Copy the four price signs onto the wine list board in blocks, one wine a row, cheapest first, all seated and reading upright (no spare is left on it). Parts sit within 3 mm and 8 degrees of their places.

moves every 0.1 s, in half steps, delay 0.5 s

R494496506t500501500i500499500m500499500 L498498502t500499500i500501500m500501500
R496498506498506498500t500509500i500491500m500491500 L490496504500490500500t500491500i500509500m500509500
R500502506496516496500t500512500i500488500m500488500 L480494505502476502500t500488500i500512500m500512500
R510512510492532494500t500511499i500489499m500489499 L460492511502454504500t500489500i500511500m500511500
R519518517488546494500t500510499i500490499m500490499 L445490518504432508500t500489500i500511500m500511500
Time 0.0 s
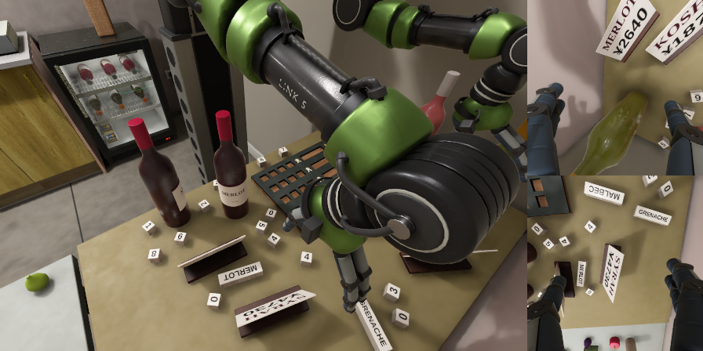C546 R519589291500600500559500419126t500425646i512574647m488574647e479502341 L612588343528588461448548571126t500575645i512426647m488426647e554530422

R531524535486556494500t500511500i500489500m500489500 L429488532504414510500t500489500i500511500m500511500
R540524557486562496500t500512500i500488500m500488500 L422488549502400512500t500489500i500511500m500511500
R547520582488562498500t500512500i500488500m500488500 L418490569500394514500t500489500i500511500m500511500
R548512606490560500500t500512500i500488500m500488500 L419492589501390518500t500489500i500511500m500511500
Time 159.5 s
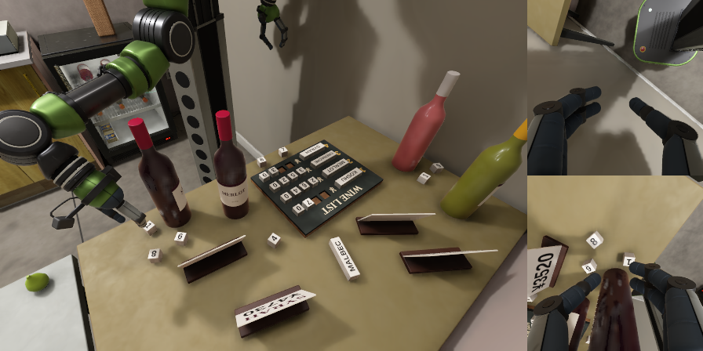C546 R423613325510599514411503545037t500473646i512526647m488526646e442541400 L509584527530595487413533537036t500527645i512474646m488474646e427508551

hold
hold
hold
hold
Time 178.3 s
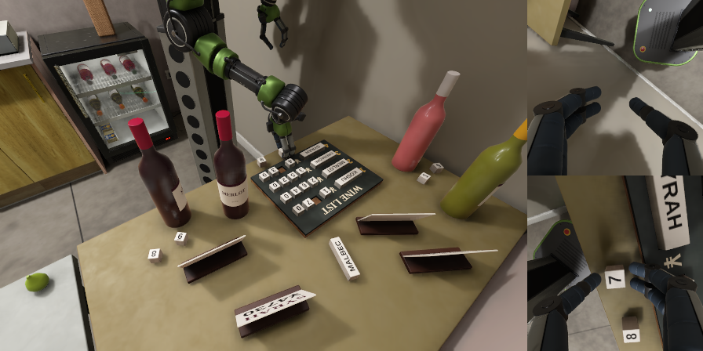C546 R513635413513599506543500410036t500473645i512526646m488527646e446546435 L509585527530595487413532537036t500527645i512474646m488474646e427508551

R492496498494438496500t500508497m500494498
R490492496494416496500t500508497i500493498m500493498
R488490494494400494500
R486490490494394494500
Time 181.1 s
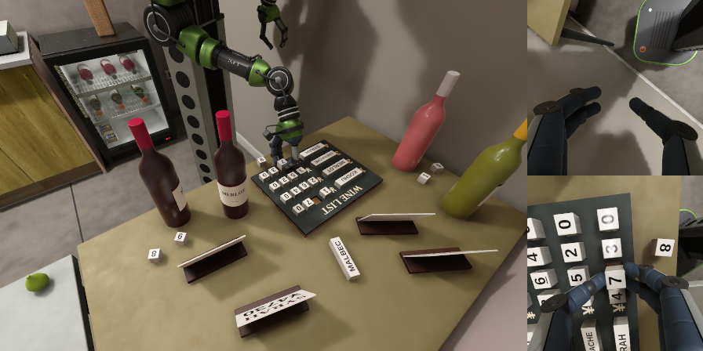C546 R512628389489599492441500581020t500482644i512519646m488519646e433543438 L509585527530595487413533537036t500527645i512474646m488474646e427508551

R498506498
R500510500
R500512500
R502514500
R500510500
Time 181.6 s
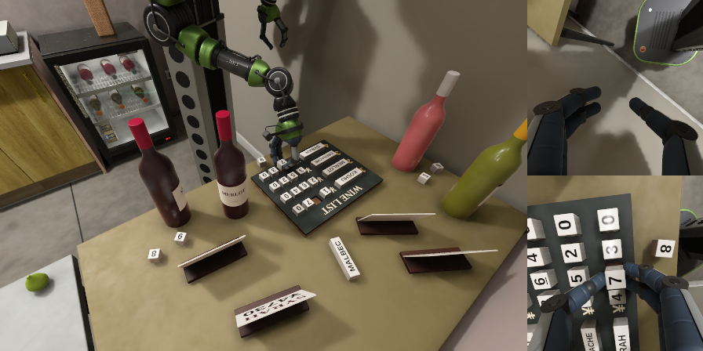C546 R512628389489599492441500581020t500482644i512519646m488519646e432543438 L509585527530595487413533537036t500527645i512474646m488474646e427508551

R500506500
hold
hold
hold
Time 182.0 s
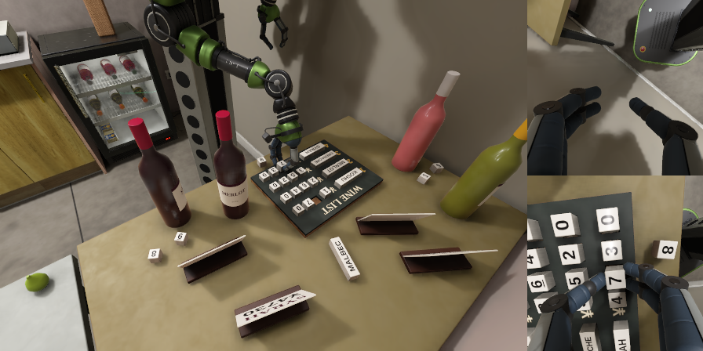C546 R511630389489599492441500581020t500482644i512519646m488519646e433543438 L509585527530595487413533537036t500527645i512474646m488474646e427508551

hold
R502502500
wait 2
R500504500t500505499i500495499m500495499
R500506500t500501500i500499500m500499500
Rt500499500i500501500m500501500
R500502500t500498500i500503500m500503500
R496484500498502500500t500497500i500504500m500505501
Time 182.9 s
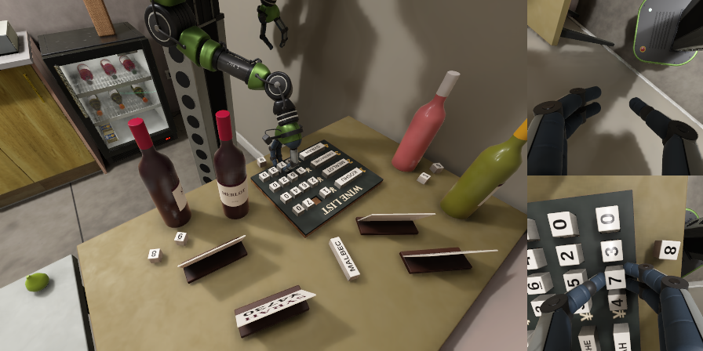C546 R511631389489599492441500581020t500482644i512518646m488519646e433543437 L509585527530595487413533537036t500527645i512474646m488474646e427508551

R490466504498506500500t500495500i500506500m500507501
R473454517498512500500t500495500i500505500m500506501
R453456532498516500500t500496500
R437478542500518500500i500502500m500502500
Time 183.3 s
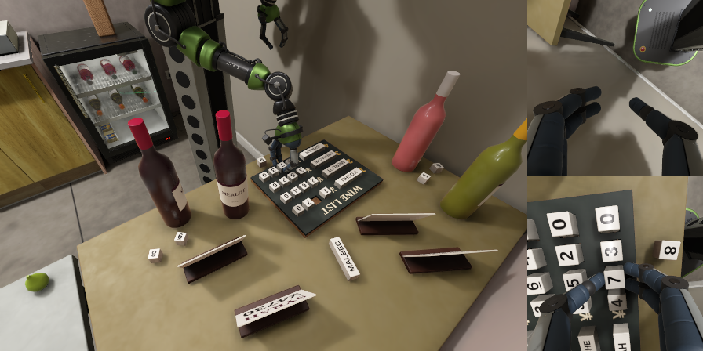C546 R511631389489599492441500581023t500479645i512519646m488518646e433543438 L509585527530595487413533537036t500527645i512474646m488474646e427508551

R431504544500518500500
R441532538502516500500
R455542528502512500500
R476534515
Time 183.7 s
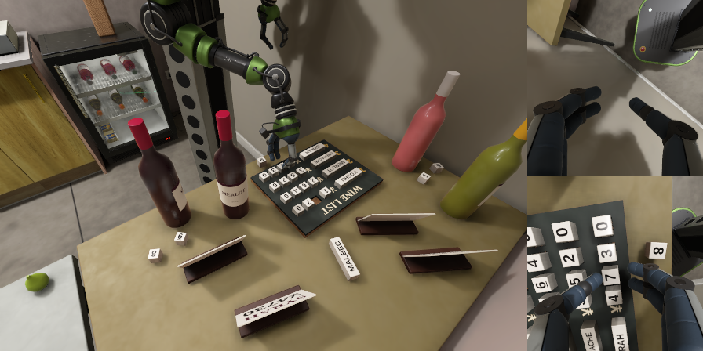C546 R509625391489599492445501583034t500474645i512525646m488525647e430542438 L509585527530595487413532537036t500527645i512474646m488474646e427508551

R490518506500504502500
hold
hold
hold
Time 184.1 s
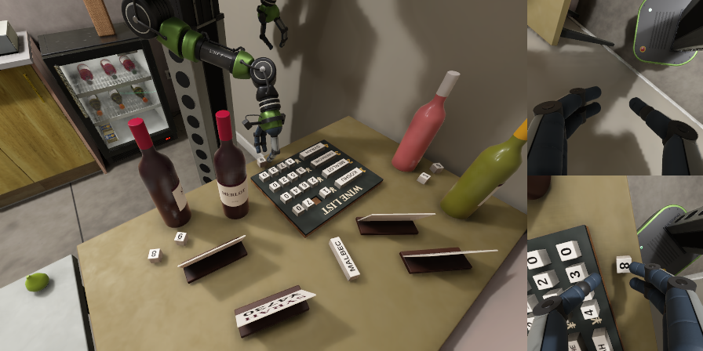C546 R497627398488599493454501589036t500473645i512526646m488526647e420538439 L509585527530595487413533537036t500527645i512474646m488474646e427508551

R500518502
R502534504500498500500
R502532504
hold
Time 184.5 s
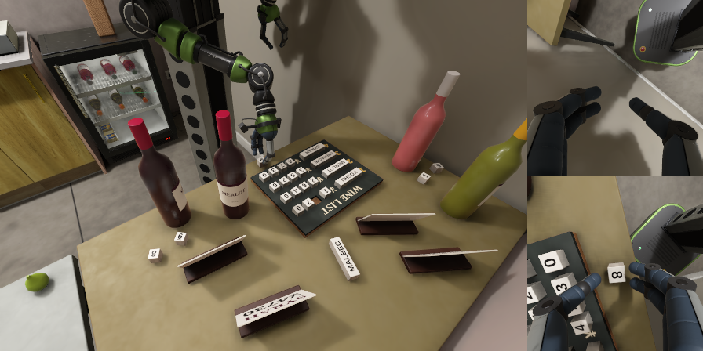C546 R495630399487599494456500590036t500473645i512526646m488526647e419538438 L509585527530595487413533537036t500527645i512474646m488474646e427508551

hold
hold
R500502500t500503500i500496500m500496500
R500504500t500511500i500488500m500488500
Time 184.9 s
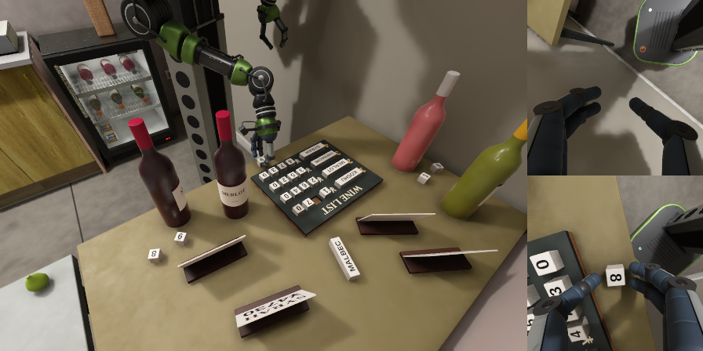C546 R495633400487599494456500590036t500473645i512526646m488526647e420539437 L509585527530595487413533537036t500527645i512474646m488474646e427508551

Rt500511500
R502500500500502500500t500503499i500498499m500498499
R504488498500514500500t500505498i500497498m500497498
R510474496500532500500t500509496i500494497m500494497
R522458489502556500500m500493498
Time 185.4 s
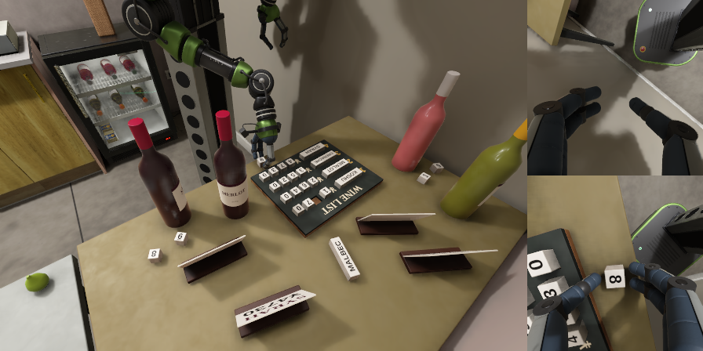C546 R495635400487599494455500589035t500473645i512526646m488526647e420539437 L509585527530595487413533537036t500527645i512474646m488474646e427508551

R531446481502576500500i500493498
R547440464502594500500t500507498
R556442448502604502500m500493498
R570452430502610502500
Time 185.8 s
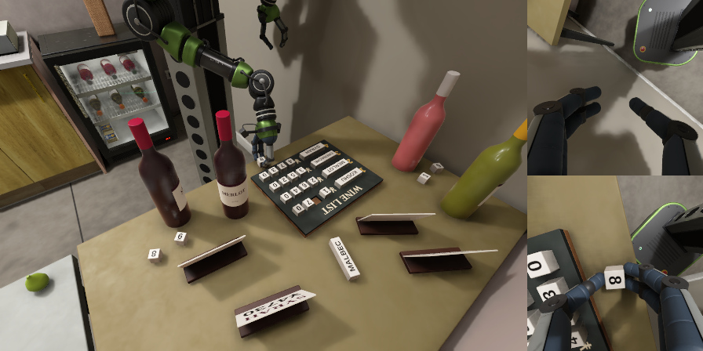C546 R495635400487599494457500591022t500480645i512519646m488519646e421539436 L509585527530595487413533537036t500527645i512474646m488474646e427508551

R577464415502612500500
R583478403502612500500
R584490395502612500500
R584502393502612500500
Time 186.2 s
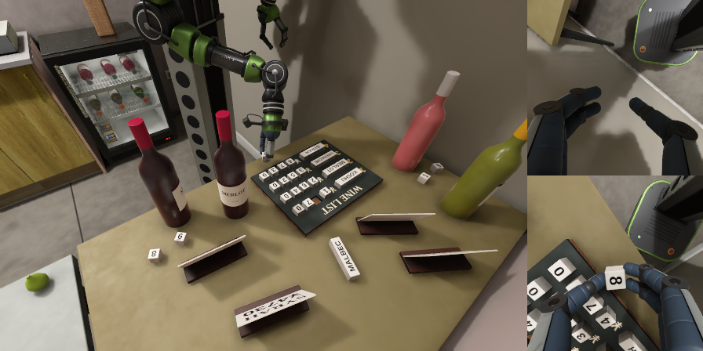C546 R500626397487599500498499600020t500482644i512519646m488519646e429542436 L509585527530595487413533537036t500527645i512474646m488474646e427508551

R581510397502610498500
R571518408500610498500
R561524420500610498500
R546524438498612500500
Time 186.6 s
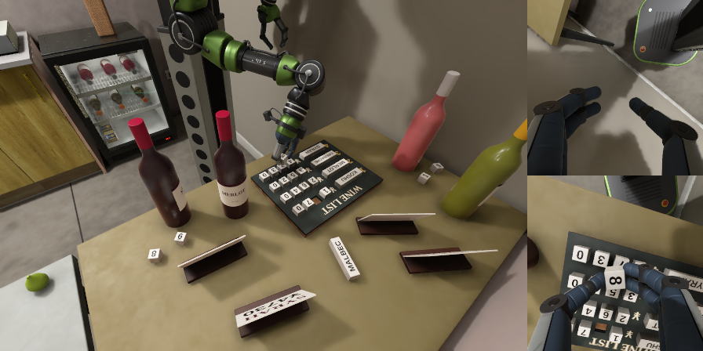C546 R513619384491599510561497579020t500481644i512518646m488518646e453547430 L509585527530595487413533537036t500527645i512474646m488474646e427508551

R531522457500612502500
R515522477500610504500
R504522492502606506500
R496518502504590506500
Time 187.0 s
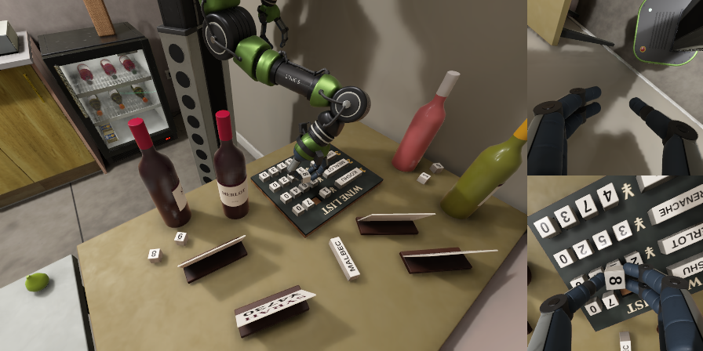C546 R528621366501599515597496522020t500481644i512518646m488518646e478543412 L509585527530595487413532537036t500527645i512474646m488474646e427508551

R494512506504568504500
R494508508502540502500
R496504506
hold
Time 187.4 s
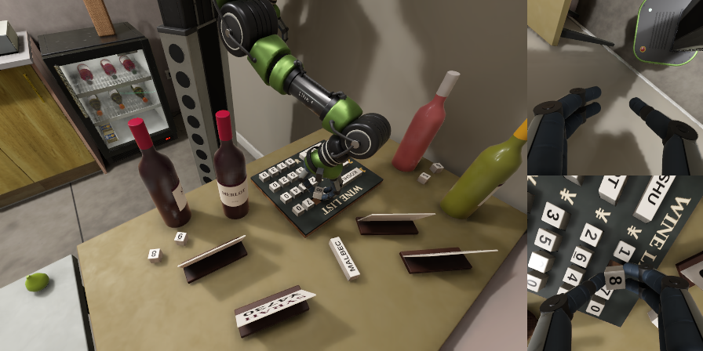C546 R535625356509599511590497456020t500481644i512518646m488518646e489536398 L509585527530595487413532537036t500527645i512474646m488474646e427508551

R500498500500500498500
hold
hold
hold
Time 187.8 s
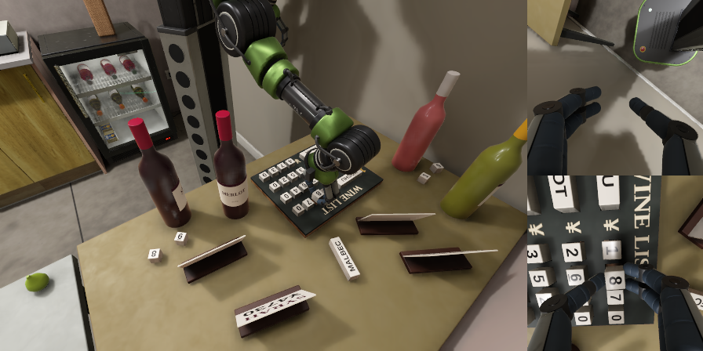C546 R535628357511599509561500421020t500481644i512518646m488518646e487535395 L509585527530595487413532537036t500527645i512474646m488474646e427508551

R500500502
R500504502
R500508502
R498512502
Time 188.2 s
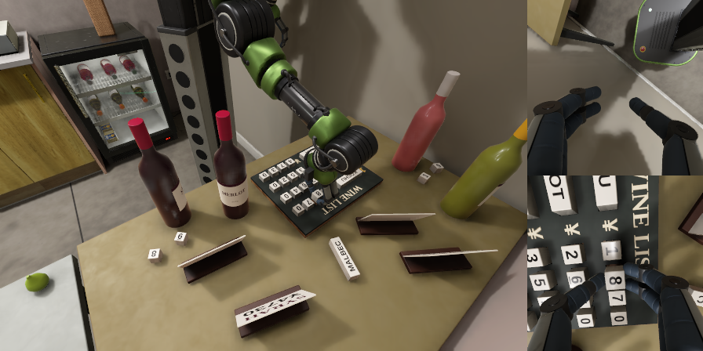C546 R535628357511599508559500419020t500481644i512518646m488518646e486536395 L509585527530595487413532537036t500527645i512474646m488474646e427508551

R498512502
R498508502
hold
hold
hold
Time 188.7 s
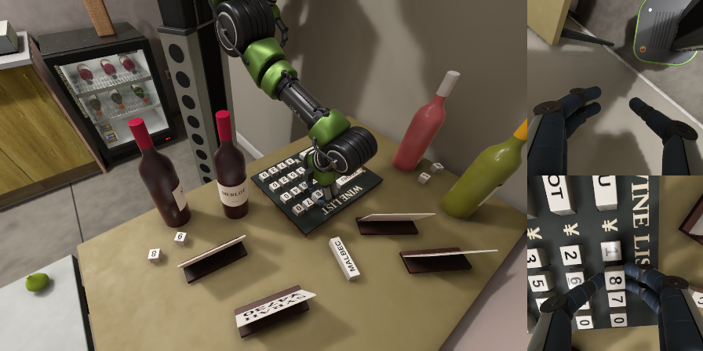C546 R535629357511599508559500419020t500481644i512518646m488518646e487535395 L509585527530595487413532537036t500527645i512474646m488474646e427508551

hold
hold
R498500504
hold
hold
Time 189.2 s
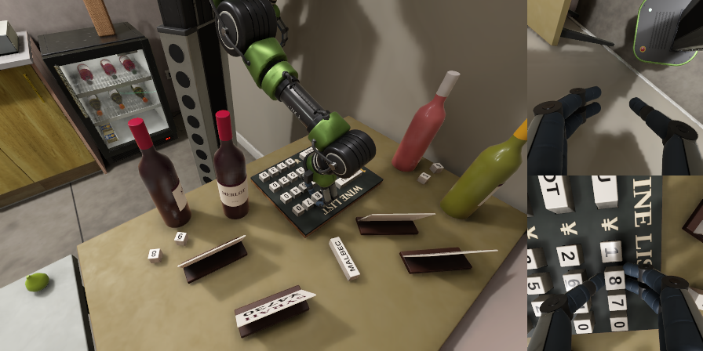C546 R535631357511599508559500419020t500481644i512518646m488518646e488535394 L509585527530595487413532537036t500527645i512474646m488474646e427508551

hold
R498502502t500507498i500495499m500494499
R498504502t500503499i500498499m500497499
Rt500499500i500501500m500501500
R498500502t500498500i500502500m500502500
R498488500500498502500t500497500i500503500m500503501
R498472494502496502500t500496500i500504500m500505501
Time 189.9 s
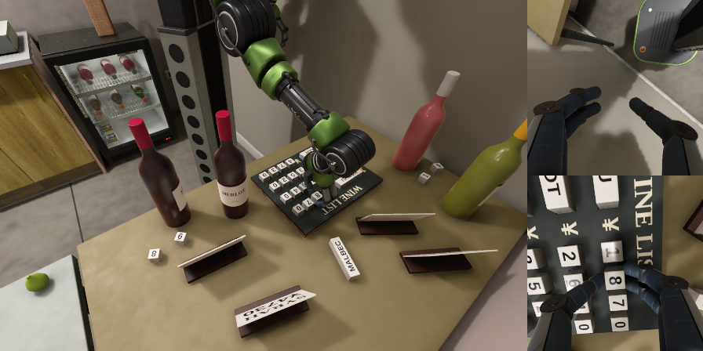C546 R535631357511599508559500419020t500481644i512518646m488518646e487535395 L509585527530595487413532537036t500527645i512474646m488474646e427508551

R497460474500490504500t500495500i500505500m500506500
R492456450500486504500m500505500
R483460423498482504500t500497500i500503500
R471462403498478504500t500498501
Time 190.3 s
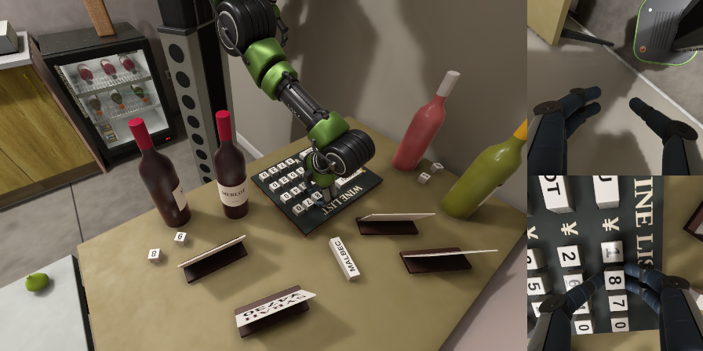C546 R534631357511599508559500419023t500479645i512520646m488519645e487535395 L509585527530595487413532537036t500527645i512474646m488474646e427508551

R452460388496474504500
R438456382494472504500
R422452383494472504500
R412446387492472504500
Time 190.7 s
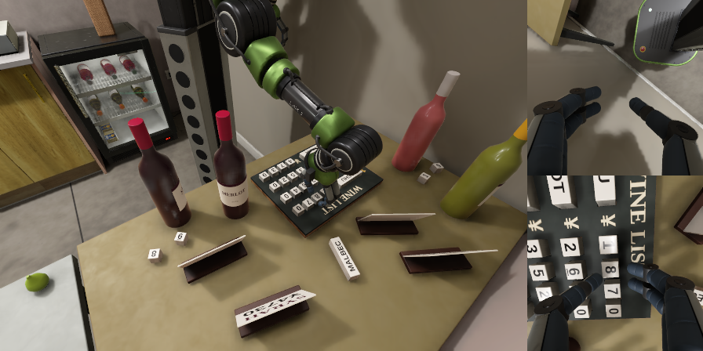C546 R534625353509599509563501423033t500475645i512524646m488525646e488534393 L509585527530595487413532537036t500527645i512474646m488474646e427508551

R404442391492472504500
R401440399492474504500
R401440407492476504500
R403440419492478504500
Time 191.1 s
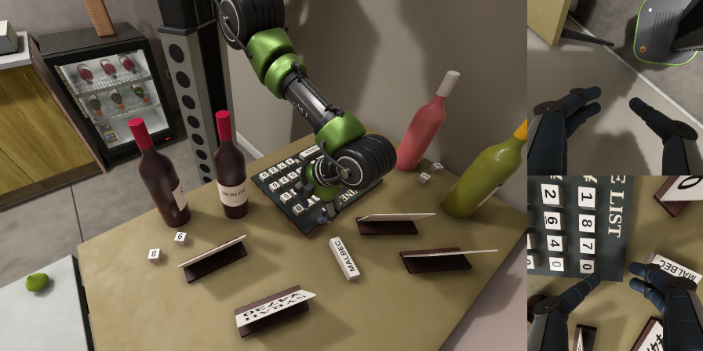C546 R527619334506599508574501433037t500472646i512526646m488526646e491527381 L509585527530595487413532537036t500527645i512474646m488474646e427508551

R412446433494482504500
R424450447494486504500
R443460464494490502500
R459470477496492502500
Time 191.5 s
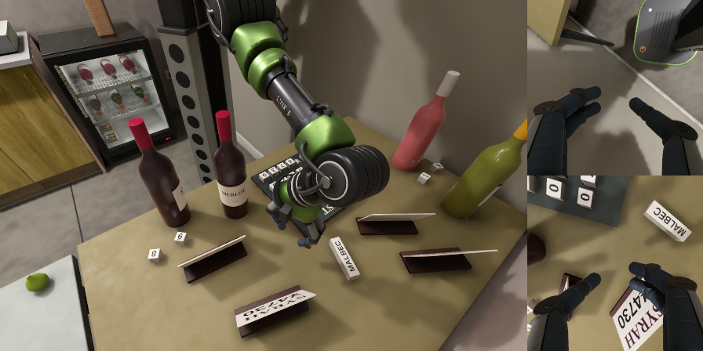C546 R511609314503600505584500446037t500472646i512526646m488526646e486523373 L509585527530595487413532537036t500527645i512474646m488474646e427508551

R476484491
hold
hold
hold
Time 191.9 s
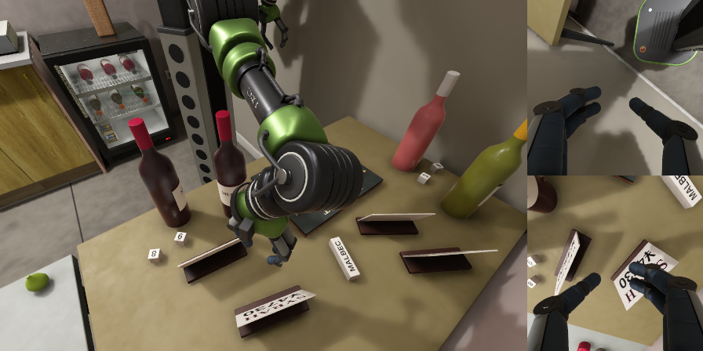C546 R495600301501600502590500456037t500472646i512526646m488526646e480523370 L509585527530595487413532537036t500527645i512474646m488474646e427508551

hold
hold
R500496502
R502496502
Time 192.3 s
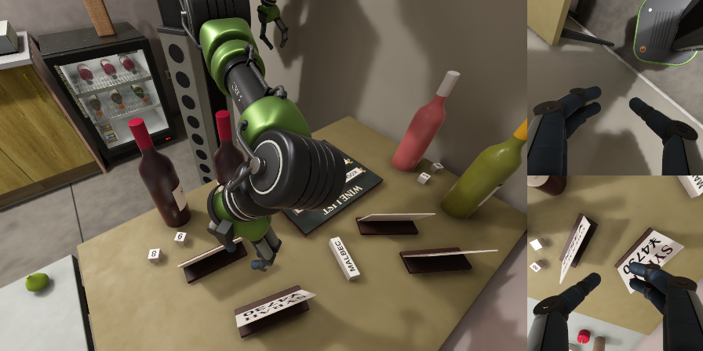C546 R489596297500600500591500460037t500472646i512526646m488526646e477523370 L509585527530595487413532537036t500527645i512474646m488474646e427508551

hold
hold
hold
hold
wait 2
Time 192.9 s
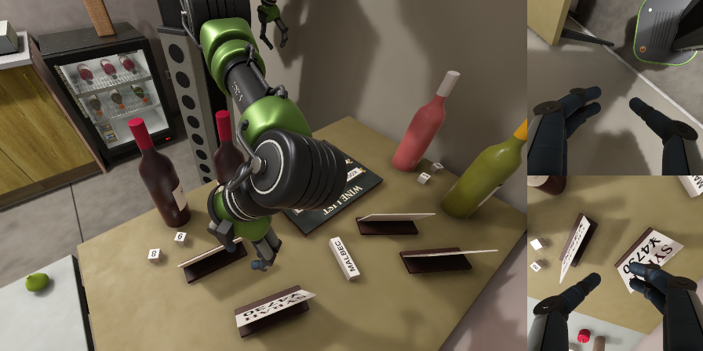C546 R490596297500600500591500460037t500472646i512526646m488526646e477523370 L509585527530595487413532537036t500527645i512474646m488474646e427508551

hold
hold
hold
hold
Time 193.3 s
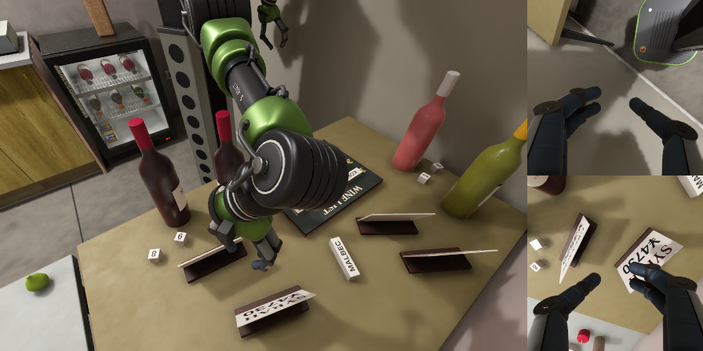C546 R490596297500600500591500460037t500472646i512526646m488526646e478523370 L509585527530595487413532537036t500527645i512474646m488474646e427508551

hold
hold
hold
hold
